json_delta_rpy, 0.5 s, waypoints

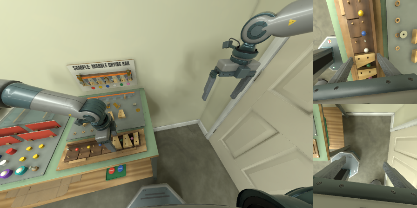R 474 -322 277, 0 0 -100, 0 -100 0, 128. L 401 205 49, 0 0 -100, 99 14 0, 82. Base. Camera 135 -6 598, 70 -5 -72, -7 -100 0

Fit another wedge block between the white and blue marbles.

{"right": {"position": {"x": -0.1, "y": -0.1, "z": 0.0}}, "left": {"position": {"x": 44.0, "y": 2.4, "z": 29.5}, "rotation": {"roll": 0.0, "pitch": 0.1, "yaw": -0.3}}, "base": {"forward": 0.1, "left": -0.2, "turn_left": 0.0}}
